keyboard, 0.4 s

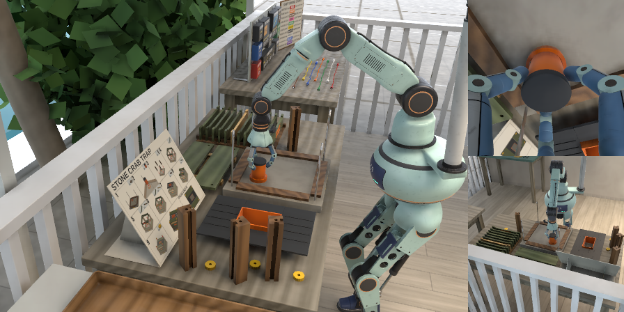R 120 846 1532, 1 100 0, 37 0 -93, 50, tips 0 -33 146, 28 17 146, -29 17 146. Base. Camera 951, 1 47 88, 100 -3 0

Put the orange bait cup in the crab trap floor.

> f5 x15
